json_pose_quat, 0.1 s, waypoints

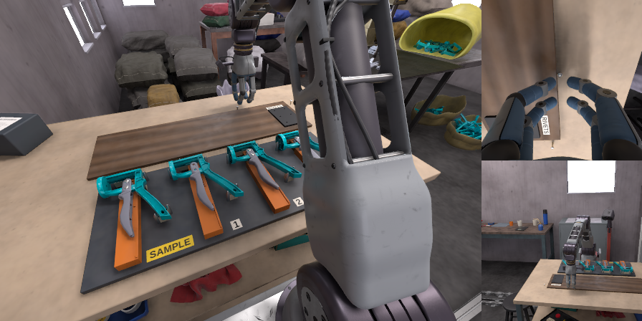R 959 -98 47, 0 0 -100, 100 -1 0, 16, tips 18 -16 147, 18 16 147, -18 16 147, -18 -16 147. Base. Head -22 42. Camera 327 159 359, 69 -27 -68, -37 -93 0
{"arm": {"position": [0.959, -0.098, 0.047], "rotation": [0.002, 0.709, 0.705, 0.001], "gripper": 0.016, "thumb": [0.018, -0.016, 0.147], "index": [0.018, 0.016, 0.147], "middle": [-0.018, 0.016, 0.147], "ring": [-0.018, -0.016, 0.147]}, "base": [0.000, 0.000, 0.000], "head": [-0.377, 0.742]}

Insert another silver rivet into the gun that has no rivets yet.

{"arm": {"position": [0.958, -0.096, 0.042], "rotation": [0.004, 0.712, 0.702, 0.003], "thumb": [0.018, -0.017, 0.147]}, "base": [0.000, 0.001, 0.000], "head": [-0.370, 0.745]}
